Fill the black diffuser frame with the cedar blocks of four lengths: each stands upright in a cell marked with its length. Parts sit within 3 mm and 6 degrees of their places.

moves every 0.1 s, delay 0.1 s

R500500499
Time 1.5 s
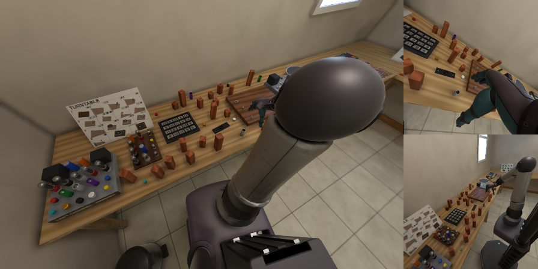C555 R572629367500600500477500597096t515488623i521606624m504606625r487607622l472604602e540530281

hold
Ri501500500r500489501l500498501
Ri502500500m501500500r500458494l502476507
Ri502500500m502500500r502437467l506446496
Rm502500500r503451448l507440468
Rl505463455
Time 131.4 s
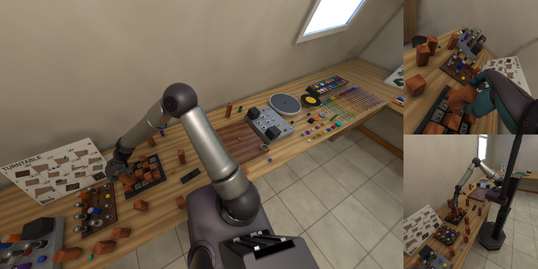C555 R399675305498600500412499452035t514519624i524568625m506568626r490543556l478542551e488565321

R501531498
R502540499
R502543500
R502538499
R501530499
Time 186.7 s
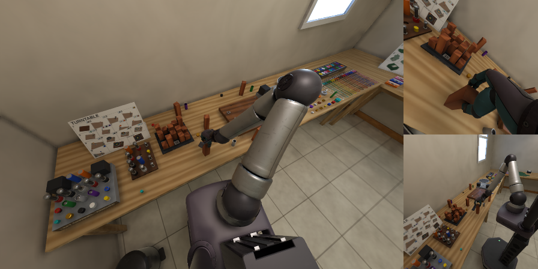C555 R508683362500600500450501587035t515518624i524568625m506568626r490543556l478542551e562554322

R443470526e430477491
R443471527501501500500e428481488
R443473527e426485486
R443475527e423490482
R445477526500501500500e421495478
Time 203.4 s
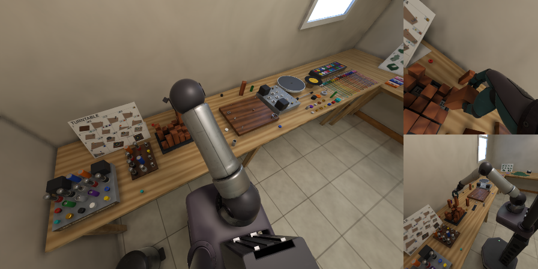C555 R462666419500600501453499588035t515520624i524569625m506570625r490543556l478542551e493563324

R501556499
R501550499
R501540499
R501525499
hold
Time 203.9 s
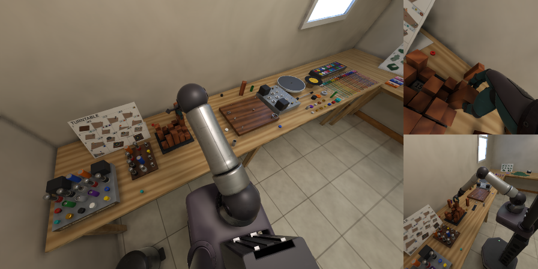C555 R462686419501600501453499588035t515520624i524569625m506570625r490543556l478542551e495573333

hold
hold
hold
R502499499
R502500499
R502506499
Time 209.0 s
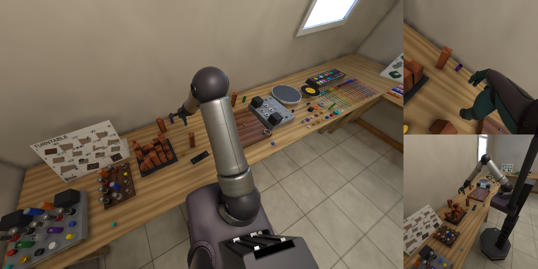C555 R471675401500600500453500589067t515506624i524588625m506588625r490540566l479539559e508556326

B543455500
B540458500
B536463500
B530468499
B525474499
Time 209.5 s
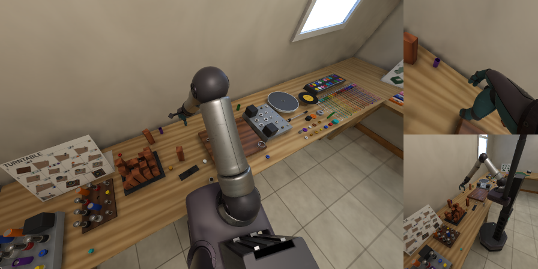C555 R470676401500600500453500589067t515506624i524588625m506588625r490540566l479539559e508556325

B519481500
B512488500
B505494500
hold
hold
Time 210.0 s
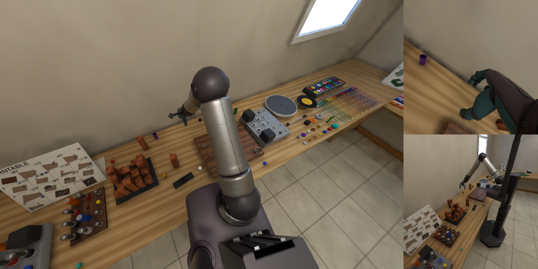C555 R470675400500600500453500589067t515506624i524588625m506588625r490540566l479539559e508556325

hold
hold
hold
hold
hold
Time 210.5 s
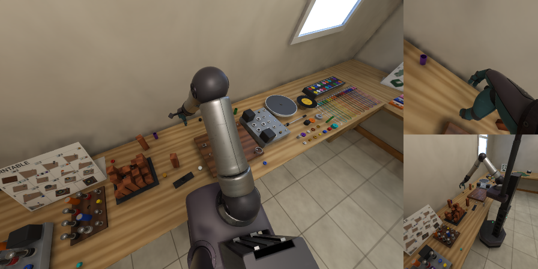C555 R470675401500600500453500589067t515506624i524588625m506588625r490540566l479539559e508556325

R509500505500501500500
R519501512500503500500
R534503522500506500500
R545504529500509500500
R552505534500511500500
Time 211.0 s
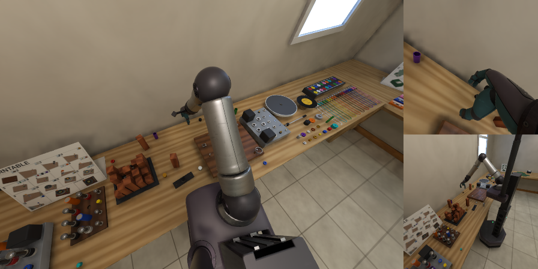C555 R477676406501600500457500590067t515506624i524588625m506588625r490540566l479539559e510557327

R556505537500513501500
R558505539500514500500
R558505539500514500500
R558505539500515500500
R558505539501515500500e498524517
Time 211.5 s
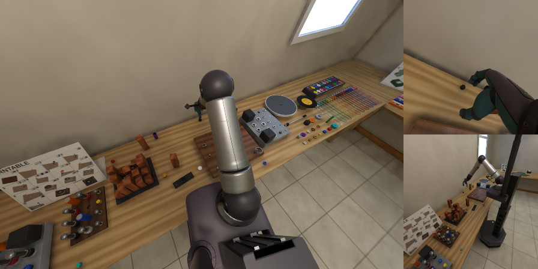C555 R498678421500600500474500596067t515506624i524588625m506588625r490540566l479539559e514562333

R558505539501516500500
R559505539501516500500
R558505539500515500500
R558506539500515500500
R558507539500515500500
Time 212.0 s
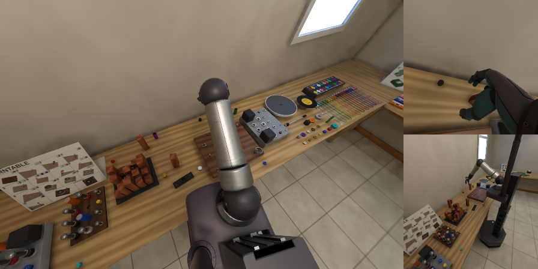C555 R521681437500600500495500600067t515506624i524588625m506588625r490540566l479539559e513573340

R557508538501514500500
R556509538501513500500
R554510536501512500500
R545511530500510500500
R535511522500507500500
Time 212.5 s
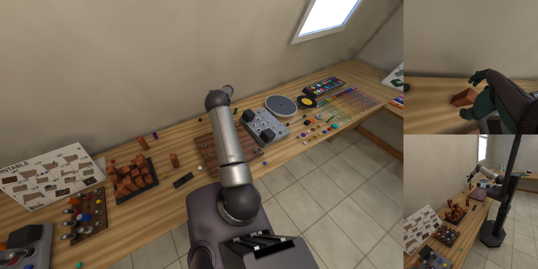C555 R543685452499600500514500599067t515506624i524588625m506588625r490540566l479539559e518591349

R521508513
hold
hold
hold
R501500499
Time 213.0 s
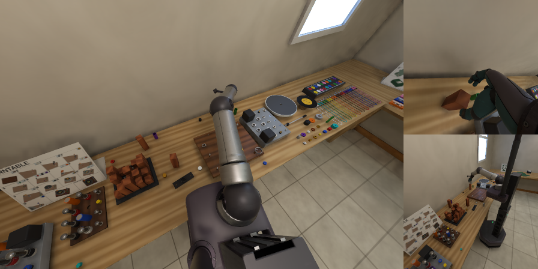C555 R550687457499600499518501598067t515506624i524588625m506588625r490540566l479539559e523601352

hold
R501501499t500505500i500495500m500495500
R500506498
R500513498501500499500i500495500m500495500
R500520498t500504500i500495500m500495500
R500523498t500504500i500495500m500495500
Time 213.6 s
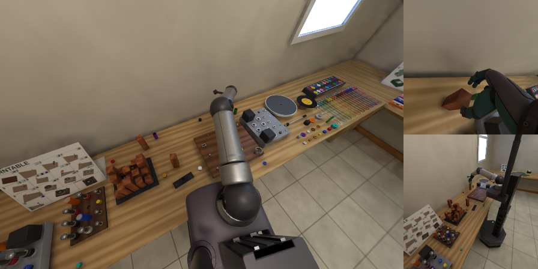C555 R550690457500600500518500598057t515510624i524582625m506582625r490540566l479539559e523602352

R500521499t500504500i500495500m500495500
R500516499t500504500i500495500m500495500
R500509499t500504500i500495500m500495500
Rt500504500i500495500m500495500
Rt500504500i500495500m500495500
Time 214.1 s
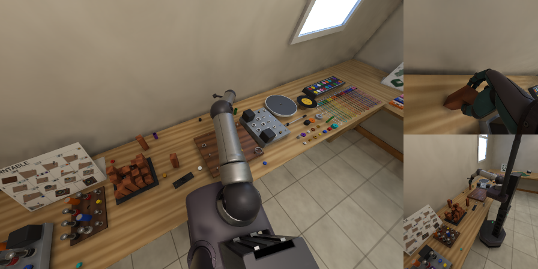C555 R550697457500600500518500598043t515516625i524574625m506574625r490540566l479539559e524607353

Rt500505500i500495500m500495500
Rt500501500i500495500m500495500
Rt500502500i499499500m500499500
Rt501510498i499497499m500498499r500500498l500500499
Rt502518497i499494498m500495498r500500497l500500497
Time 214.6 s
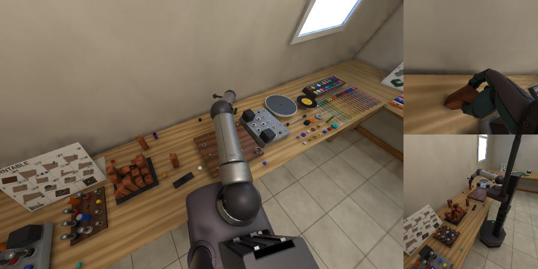C555 R550697457500600500518500598038t515517625i524570626m506570626r490540566l479539559e524607353

Rt502521496i499491498m500492497r500500497
Rt501519496m500491497r500500497l501500497
Rt501519496i499489498m500490497r500500497
Rr500500497l501501498
Rr500500497l500501498
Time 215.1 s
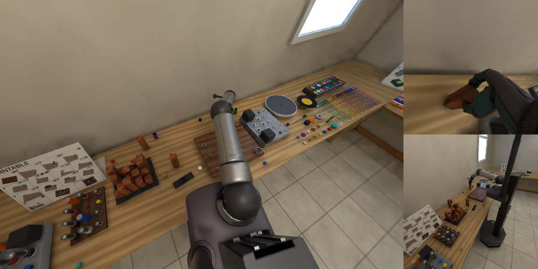C555 R550697457500600500518500598035t515520624i524570626m507570625r490540561l479539555e524607353

hold
R499499498r500501497l500500498
hold
hold
Rr499501499l500501499
R500499498
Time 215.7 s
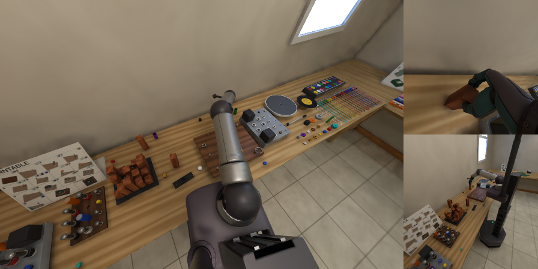C555 R550697457500600500518500598035t515520624i524569626m507570625r490541557l479540552e524607353

hold
Rr500501499l500501499
hold
R500494498
R499485498500499500500e496493499
R493472494500496500500e492478496
R482461486500492500500
R470457476500489500500
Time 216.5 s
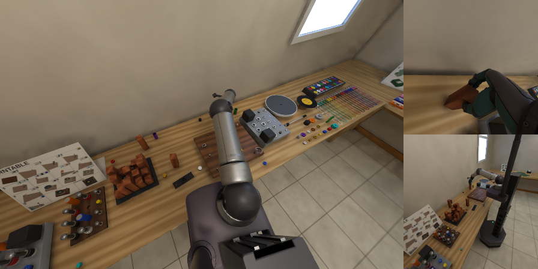C555 R549694456500600500517500599035t515520624i524569626m507570625r490542556l478542551e523604352

R457461467500486500500
R449468461500483500500
R444474458500482500500
R442478457500481500500
R441482456499481500500
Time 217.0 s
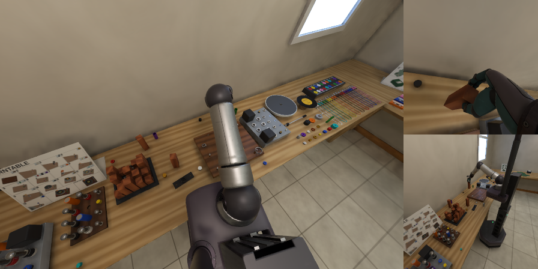C555 R534680445501600501498499600035t515520624i524569626m507570625r490542556l478542551e518580345

R441484456499480500500e500462477
R441486456499479501500e502467478
R442486456500479501500e504470479
R442487455500478501500
R442487455500478500500
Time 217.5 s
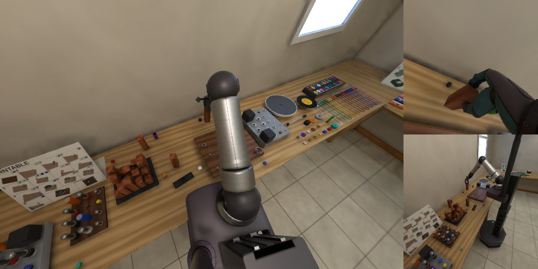C555 R510674428500600501471499596035t515520624i524569626m507570625r490542556l478542551e519564336

R442487455500478500500
R441487456500477500500
R441487456500477500500
R442487456499477501500t503520496m499490497r500501500
R442487455499477501500e490489486
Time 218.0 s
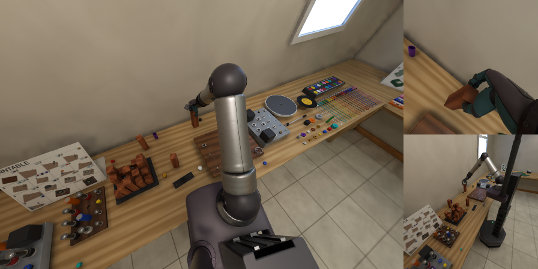C555 R486669411500600501443499582035t515520624i524569626m507570625r490542556l478542551e520555328

R442487455499476501500e487490486
R441487456500476500500
R442487456500476500500
R442487456500477500500
R443487456500477501500
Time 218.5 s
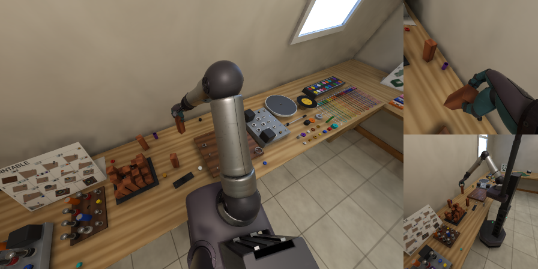C555 R463664393500600501420499560035t516520625i524569626m506569625r490543556l478542551e515551323

R442487456500477501500t501520495m499491497
R442486456500477501500
R442487456499477500500
R443487455499477500500
R443487456500477500500e474504491
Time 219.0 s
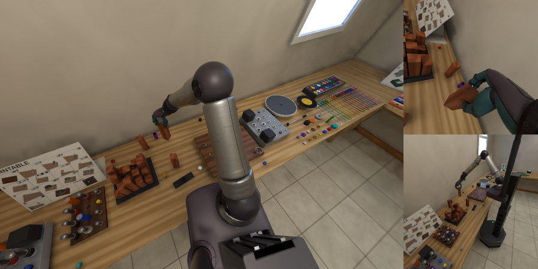C555 R439659376499600501405499532035t516520624i524569626m505569625r490543556l478542551e509550319

R443487456500477501500e473505491
R442486456500478501500
R442487456500479501500t500520496m500491497
R442487456500479500500
R443487456500480500500
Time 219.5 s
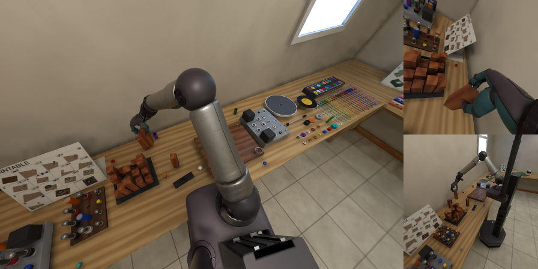C555 R416655359499600500400499501035t515520624i524569626m505569625r490543556l478542551e498552315

R443487455500480500500
R443487455500481501500
R443487456499482501500
R449496460499483501500
R460513468500483500500
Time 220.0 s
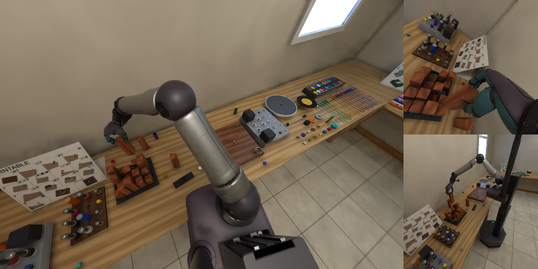C555 R393650342499600500403499474035t514520625i524569626m506569625r490543556l478542551e486558312

R474527478500485500500
R486534488500488501500e479531507
R495529495e486523507
R499518498500496501500
hold
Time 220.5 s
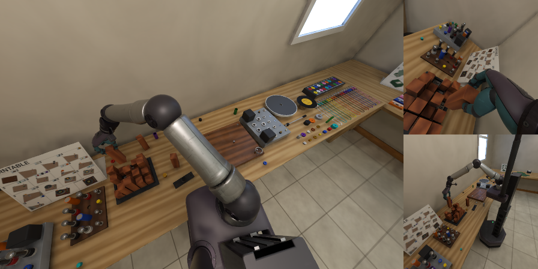C555 R382657333499600499410499457035t514520625i524569626m506569625r490543556l478542551e477569313

hold
hold
R502499499
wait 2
R503503498
R504508497
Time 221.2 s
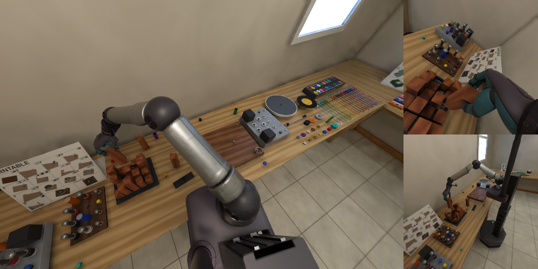C555 R381661333499600499411499455035t514520625i524569626m506569625r490543556l478542551e476570314

R504515497
R503521498
R502531498
R501540499
R501547499
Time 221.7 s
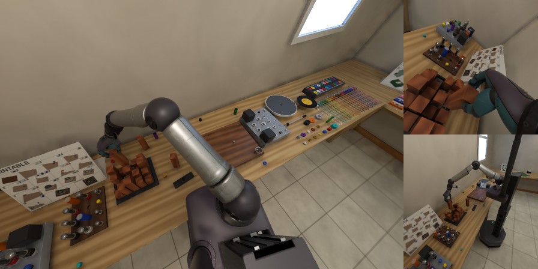C555 R382668333499600499411499455035t514520625i524569626m506569625r490543556l478542551e475573316

R501548499
R502542499
R502532499
R502519499
hold
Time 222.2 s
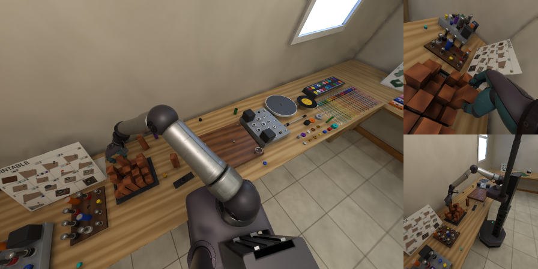C555 R382685332499600499411499454035t514520625i524569626m506569625r490543556l478542551e472583320

hold
hold
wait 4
R502499500
hold
hold
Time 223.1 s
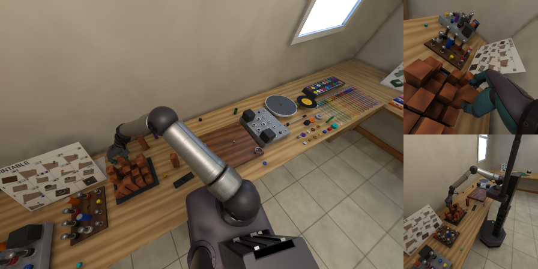C555 R382688333499600499411499455035t514520625i524569626m506569625r490543556l478542551e472585320

R501501500500499500500
R501504500
R501507499
R501510499
R501512499
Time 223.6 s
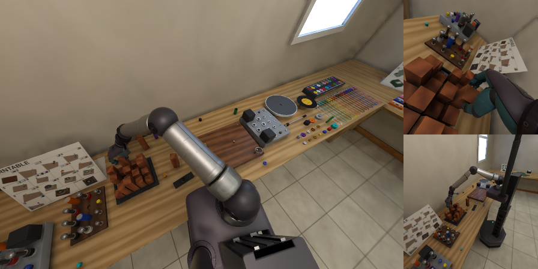C555 R382689333499600499411499454035t514520625i524569626m506569625r490543556l478542551e471586321

R501514499
R501511499
hold
hold
hold
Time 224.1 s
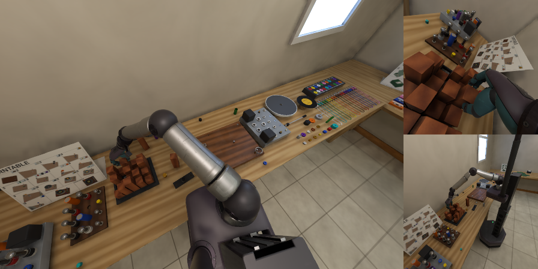C555 R382694333499600499411499454035t514520625i524569626m506569625r490543556l478542551e471590321

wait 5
Rt501510499i500495499m500495499
Rt501500500i500499500m500499500
Rt500498500i500502500m500502500
R502499499t500496500i500505500m500504500
Rt500491500i500513500m500512500r500499502l500499501
Rt500486499i500518499m500517499r500499504l501497503
Rt501491500i500513500m500513500l500499504
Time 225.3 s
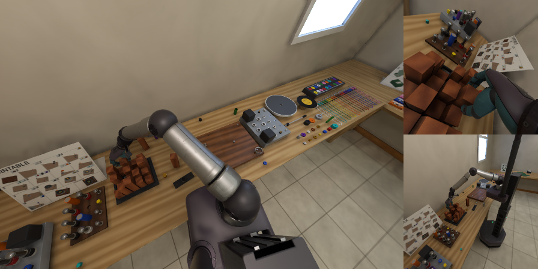C555 R382694333499600499411499454052t514512625i524579626m506578626r490542557l478541552e471590321

Ri500506500r500499506l500499503
Rr500499505l500501504
Rt500501500r500499505
R501498500i500499500r500500502
Rr500500501l500500501
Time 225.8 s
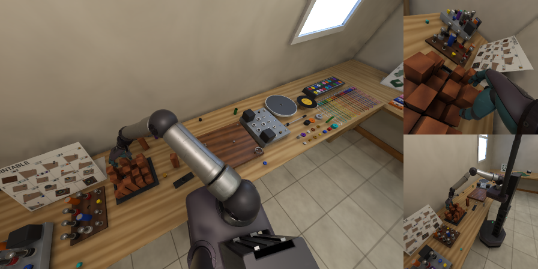C555 R382694333499600499411499454068t515505625i524588626m506588626r490540565l478541558e471590321

hold
Rl500499501
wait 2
R501489499l501500501
R501479500500501500500
R502468504500505500500l501499501
R504464509500511500500
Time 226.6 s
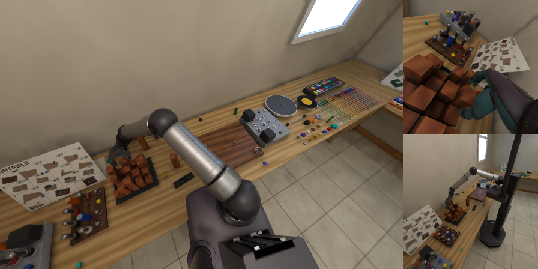C555 R382691333499600499411499454067t515506625i524588626m506588626r490540566l479540559e471588321

R507469517500517500500e507473492
R508477524500521500500e506478493
R509487529500523500500e504484494
R509493530500524500500
R509497530500524500500
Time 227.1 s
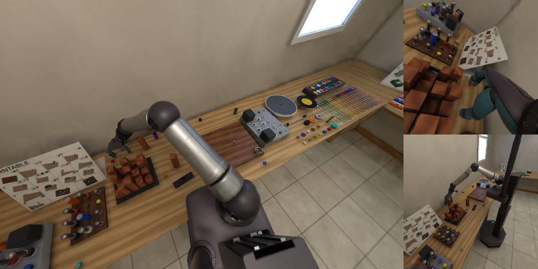C555 R384681341499600499403499478067t515506625i524588626m506588626r490540566l479539560e474578319

R509499529500524500500
R509501529501524500500
R509502528501524500500
R509503528501524500500
R508503528501524499500
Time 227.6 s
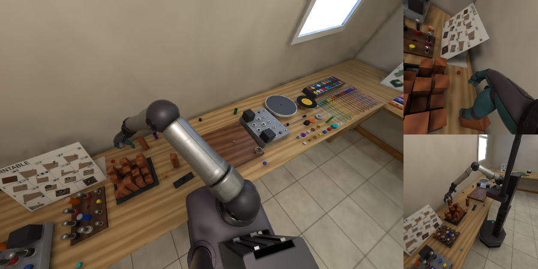C555 R387682353499600499401499511067t515506625i524588626m506588626r490540566l479539560e474576317

R508504527500524499500
R508504527500525499500
R509505529500525500500
R509505530501525500500
R509506531501524500500
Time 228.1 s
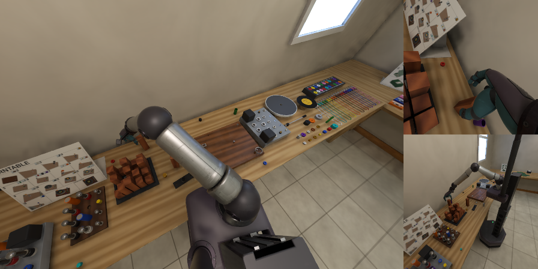C555 R390684365500600499410500543067t515506625i524588626m506588626r490540566l479539560e469577311

R509506531501524500500
R509505531501522500500
R509505528501519500500
R506503520501513500500
hold
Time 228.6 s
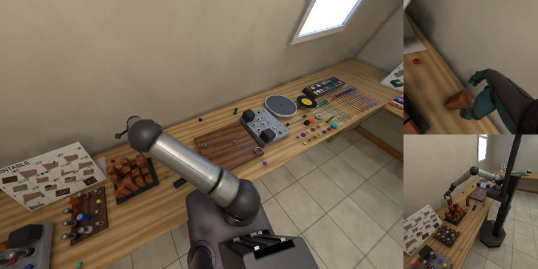C555 R393686376500600500426500567067t515506625i524588626m506588626r490540566l479539560e462583304

hold
R502499500
R502499500500500500500
hold
R502500499t500504500i500496500m500495500
R502506499
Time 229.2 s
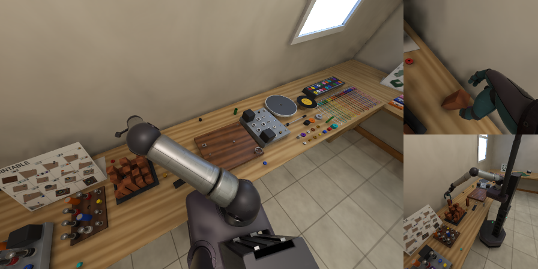C555 R393687379500600500430500571067t515506625i524588626m506588626r490540566l479539560e460586303

R502514499t500504500i500496500m500495500
R501521500t500504500i500496500m501495500
R501524500t500504500i500496500m501495500
R501521499t500504500i500495500m500494500
R501516499t500504500i500495500m500494500
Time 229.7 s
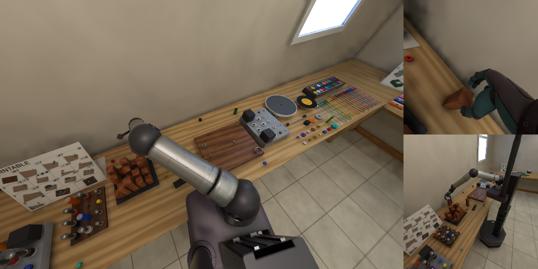C555 R394692379500600500430500571055t515511625i524582626m506581626r490540566l479539560e460589305

Rt500504500i500494500m500494500
Rt500504500i500494500m500494500
Rt500504500i500494500m500494500
Rt500505500i500494500m500494500
Rt499500500i500494500m500499500
